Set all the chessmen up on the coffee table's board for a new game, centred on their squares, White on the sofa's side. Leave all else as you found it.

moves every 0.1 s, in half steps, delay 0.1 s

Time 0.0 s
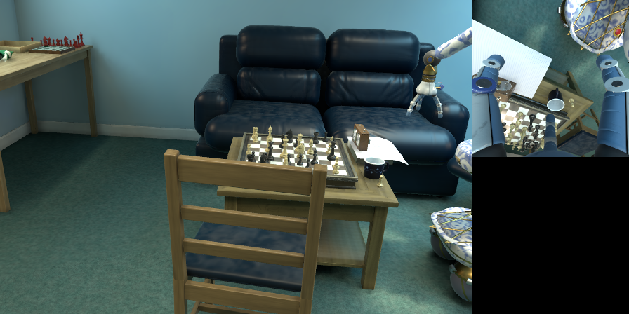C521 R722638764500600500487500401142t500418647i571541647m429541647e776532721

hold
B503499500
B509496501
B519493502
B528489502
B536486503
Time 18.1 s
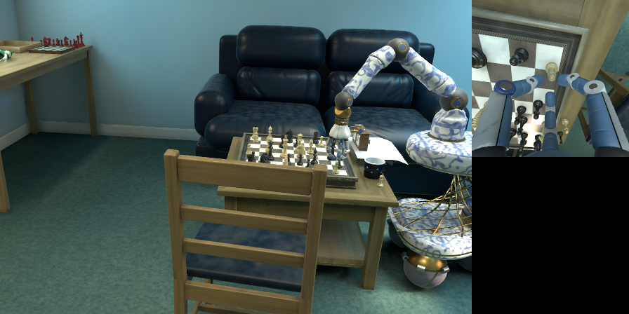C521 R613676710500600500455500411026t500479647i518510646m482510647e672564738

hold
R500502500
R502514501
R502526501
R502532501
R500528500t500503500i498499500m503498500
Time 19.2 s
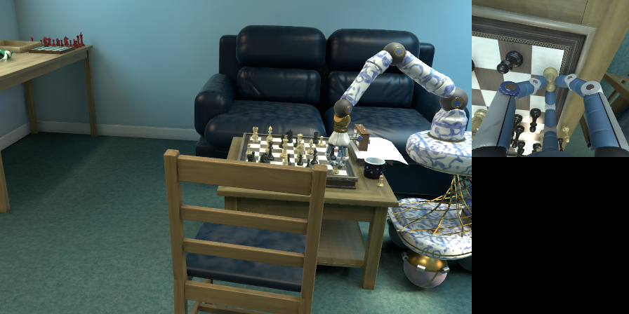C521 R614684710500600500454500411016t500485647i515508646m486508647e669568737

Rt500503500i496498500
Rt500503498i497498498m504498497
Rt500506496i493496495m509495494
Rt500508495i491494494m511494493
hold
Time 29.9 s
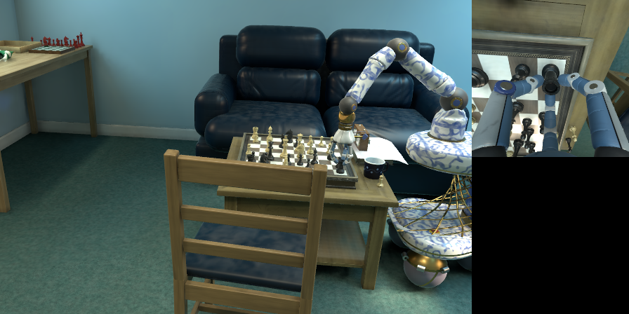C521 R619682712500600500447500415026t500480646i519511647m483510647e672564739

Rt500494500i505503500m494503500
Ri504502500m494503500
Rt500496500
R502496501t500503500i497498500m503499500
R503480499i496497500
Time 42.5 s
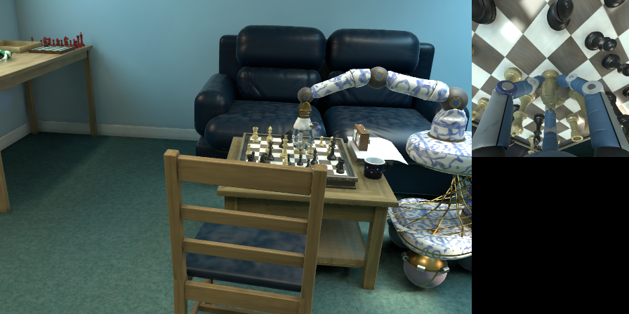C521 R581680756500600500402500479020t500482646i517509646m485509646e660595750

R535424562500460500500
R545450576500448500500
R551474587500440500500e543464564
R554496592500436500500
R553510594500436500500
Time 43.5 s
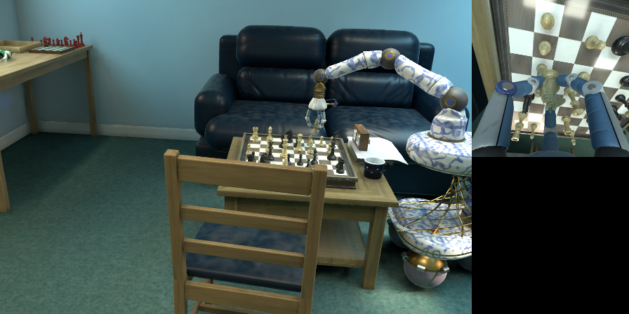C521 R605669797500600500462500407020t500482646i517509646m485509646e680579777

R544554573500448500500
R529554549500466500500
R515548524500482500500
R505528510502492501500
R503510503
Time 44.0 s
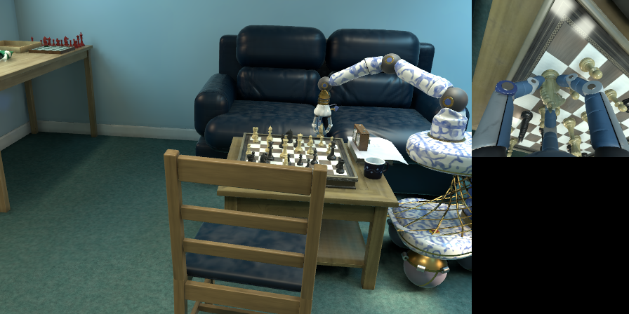C521 R614682812500600499499499400020t500482646i517509646m485509646e685587787

hold
hold
R498508499500508500500
R501518498500514500500
R501522498500512500500
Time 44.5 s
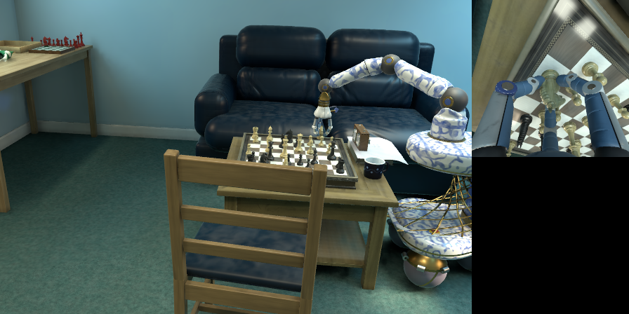C521 R615684813500600500498500400020t500482646i517509646m485509646e685588787

R501520498500508500500t500504499i492496497m507497497
R500514500t500501500i497499499m502499499
R500508500t500499500i501500500m499500500
Ri501501500m499501500
R500502500t500498500i502501500m499501500
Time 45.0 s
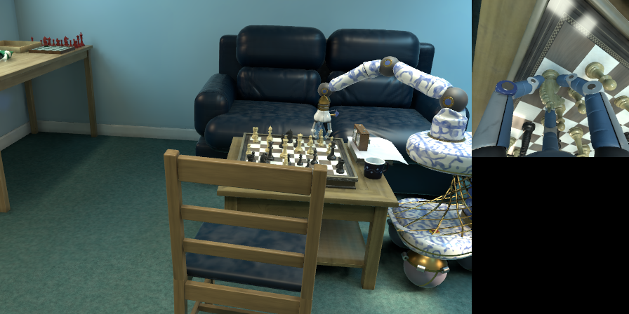C521 R615688813500600500492500400022t500481646i517510647m484509647e684590787

Rt500498500i502501500m498501500
Rt500494500i505503500m494504500
Rt500494500i505503500m494504500
Rt500495500m495503500
Rt500497500
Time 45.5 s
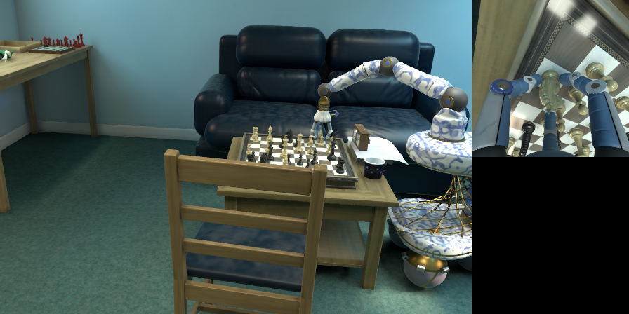C521 R615689813500600500492500400034t500475646i522512647m479512647e684590787

R500496500i501501500
R500480500
R501458498
R508432490
R514416479e528438493
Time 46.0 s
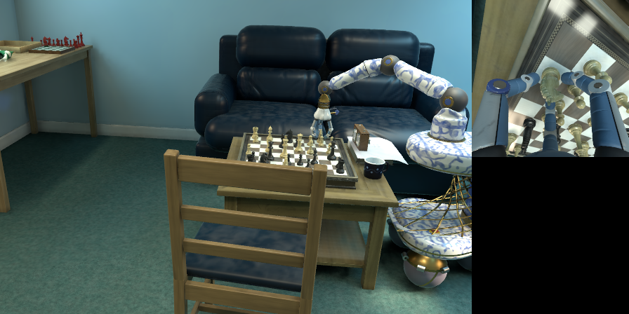C521 R615685813500600500492500400039t500472646i524514647m476514647e685588787

R531420456e538422488
R545438433e544414480
R555454420e544416471
R559464415t500502500i497499500m502499500e543424469
R560468411t500504500i496497500m504498500
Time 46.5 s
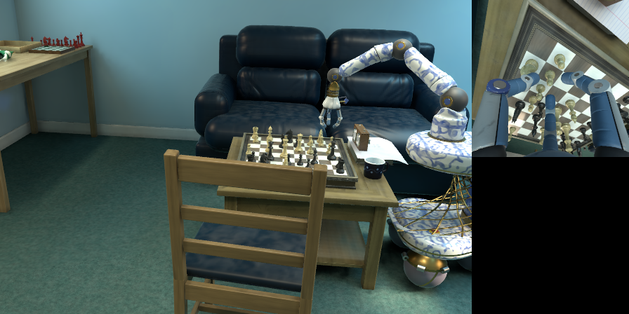C521 R623667800499600501492501400039t500472646i524514647m476514647e695567782

R559468413i496497500m504498500
R559468413499500497500t500504500i496498500m504498500
R559468413t500501500i497499499m503499499
R559468413t500505498i493496497m507496497
R559468413t500499500i499499500m501500500
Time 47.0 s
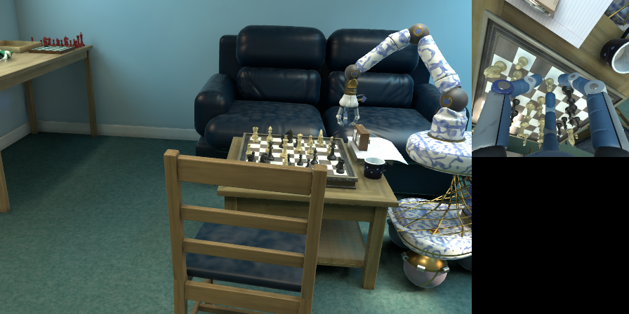C521 R639658777499600501492501400028t500477646i519511647m481511646e706549770

R559468413t500502499i497498499m503498499
R559468413t500505499i494497498m506496498
R559468413t500499501i501500501m499500501
R559468413t500501500i498499499m502499499
R557468414t500498502i505503502m495503502
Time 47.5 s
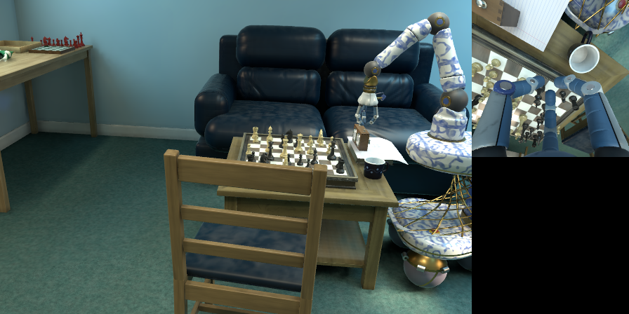C521 R654650754499600501492501400017t500481645i513508645m487508644e718536752

R555472420t500499501
R541490438
R525506460
R511508481
hold
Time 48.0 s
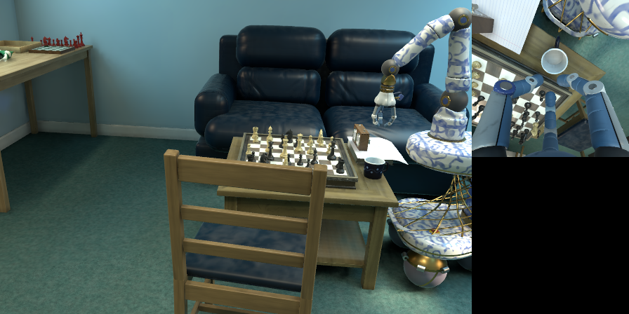C521 R666646736499600501492501400025t500479647i518510646m482510646e729531731

hold
hold
B499502500
B497506500
B494512501
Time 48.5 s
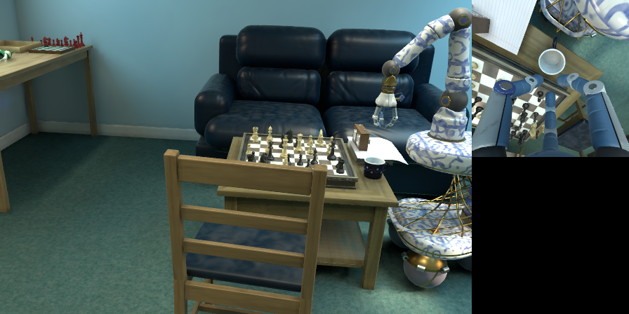C521 R667646735500600500492500400026t500479647i518510646m482510646e729530731

B491518501
B488524502
B485529502
B483534502
B481538502
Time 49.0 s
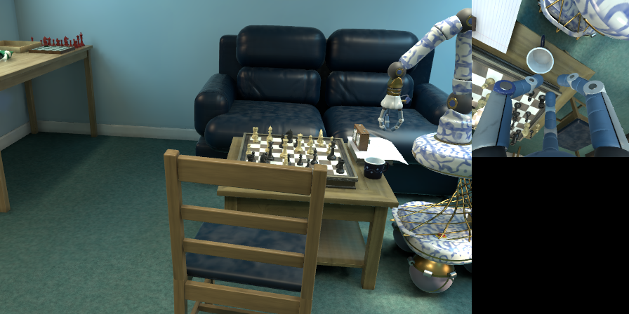C521 R671646724500600500493500400026t500479647i518510646m482510646e733530720

B480541503
B479542503
B479543503
B479543503
B479542503
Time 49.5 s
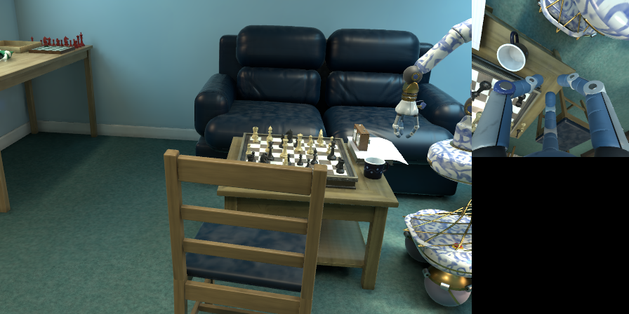C521 R679646700500600500494500400026t500479647i518510646m482510646e741530697

B480539502
B482536502
B484532502
B486527502
B489522501
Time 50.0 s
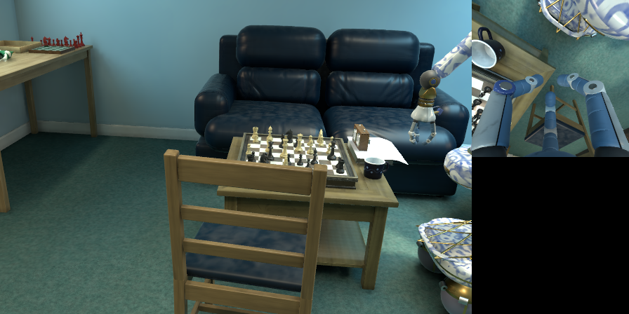C521 R688646679500600500494500400026t500479647i518510646m482510646e750530676

B492516501
B495510501
hold
B501503500
B503508499
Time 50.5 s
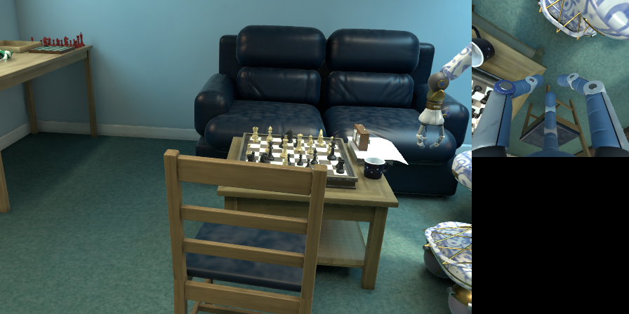C521 R691646671500600500495500400026t500479647i518510646m482510646e753530668

B505514499
B506520499
B508525499
B510530498
B511535498
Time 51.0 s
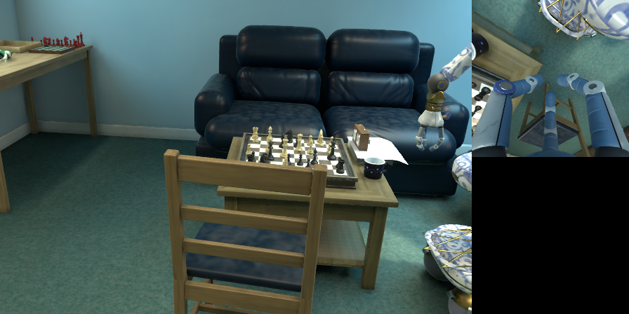C521 R688646663500600500494500400026t500479647i518510646m482510646e750530661

B512539498
B514544498
B516548498
B517552497
B518556497
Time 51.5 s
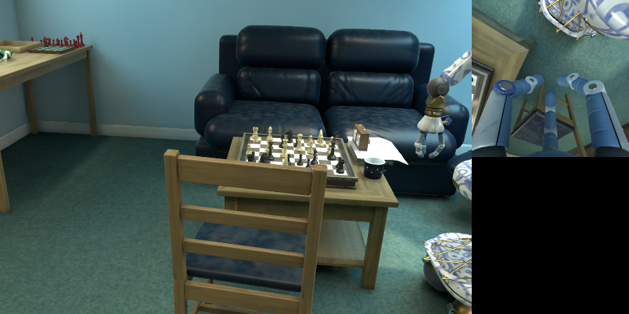C521 R679646643500600500494500400026t500479647i518510646m482510646e741530640

B519559497
B520562497
B521565496
B522567496
B522569496
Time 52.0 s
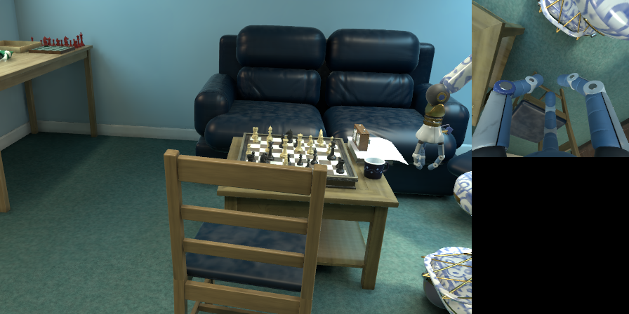C521 R666646613500600500492500400026t500479647i518510646m482510646e728530610

B522570497
B523572496
B524572496
B524572496
B523572497
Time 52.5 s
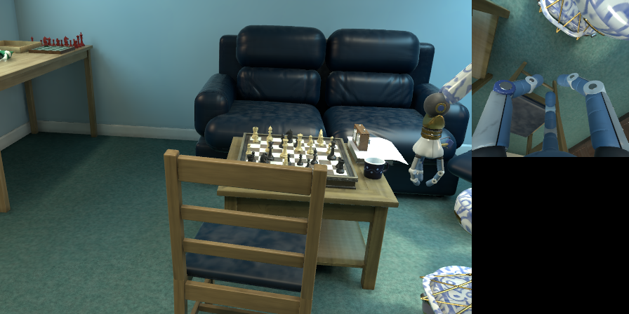C521 R650646578500600500491500400026t500479647i518510646m482510646e712530574

B523572496
B523571496
B523570496
B522568497
B521566497
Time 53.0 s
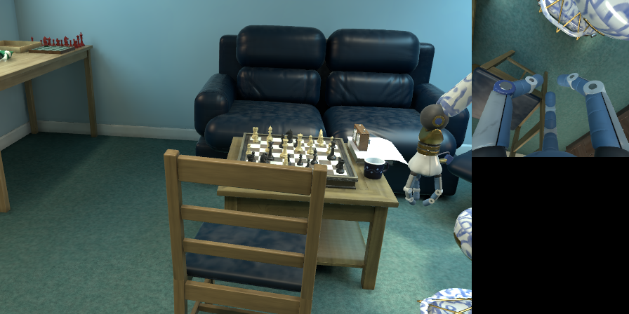C521 R634646543500600500490500401026t500479647i518510646m482510646e696530538

B520563497
B519561496
B518557497
B517554497
B516550497
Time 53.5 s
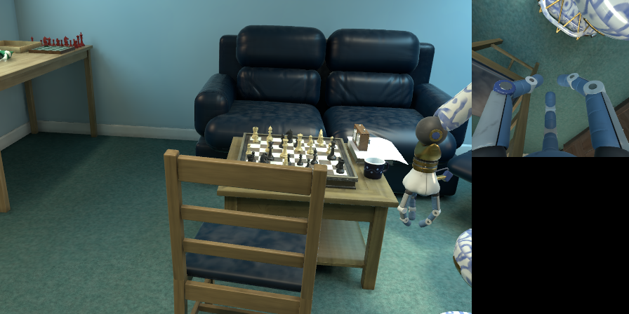C521 R619646513500600500488500401026t500479647i518510646m482510646e681530507

B515546497
B514541498
B512536499
B510531499
B508527498
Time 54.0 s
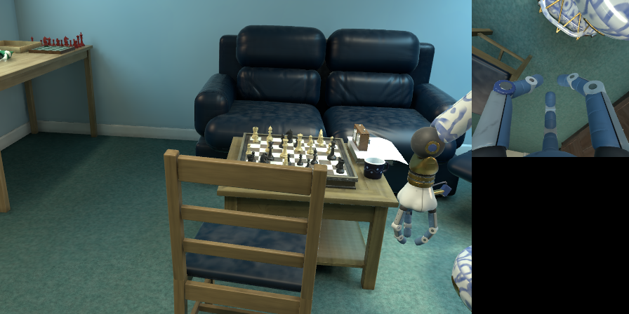C521 R608646491500600500488500401026t500479647i518510646m482510646e670530485

B507522498
B505516499
B503510500
B502505500
B502503499
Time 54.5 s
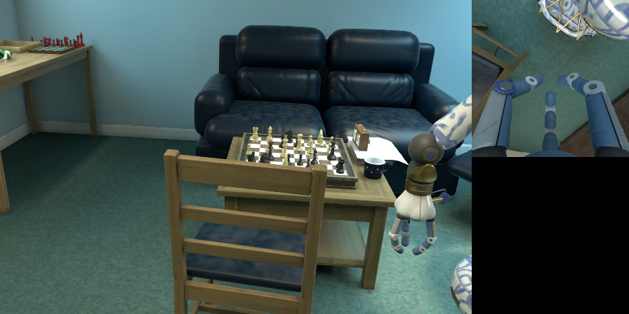C521 R604646482500600500487500401026t500479647i518510646m482510646e666530475

B504504497
B507507495
B511511492
B515515489
B518519486
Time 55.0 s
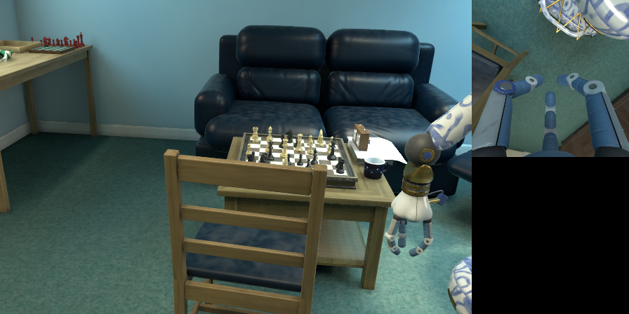C521 R601646480500600500486500401026t500479647i518510646m482510646e662530473

B522523484
B525526482
B529529479
B532532477
B534534475
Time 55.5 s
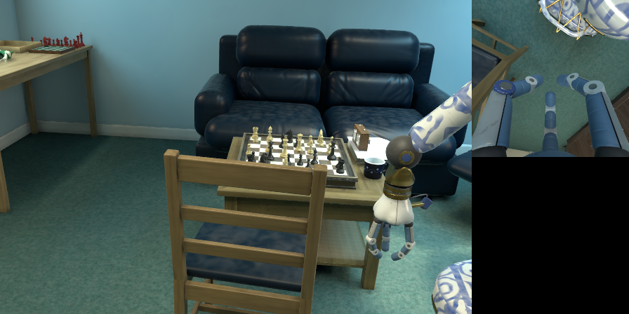C521 R588646476500600500480500402026t500479647i518510646m482510646e649530464

B537537473
B540540471
B543543469
B545545468
B547546467
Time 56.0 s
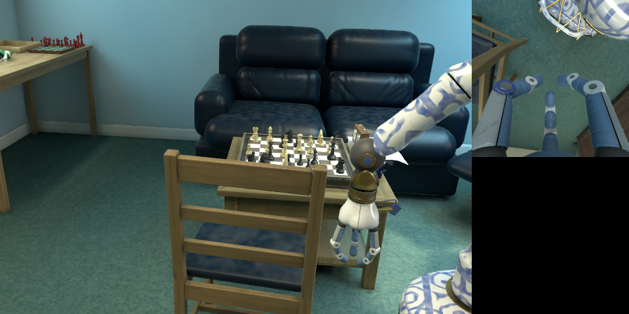C521 R565646470500600500470500405026t500479647i518510646m482510646e625530452

B549548465
B550549464
B551551463
B553551462
B554552461
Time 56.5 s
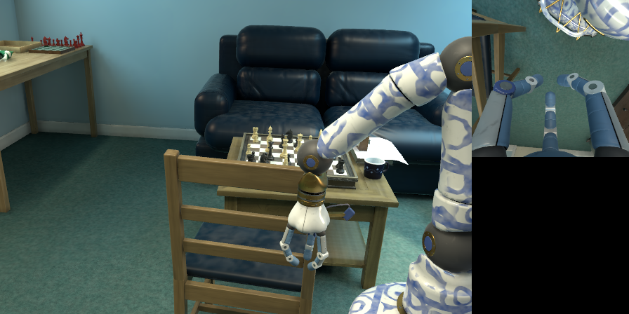C521 R536646465500600500458500409026t500479647i518510646m482510646e593530440

B555553461
B554554461
B554554461
B555554461
B554553461
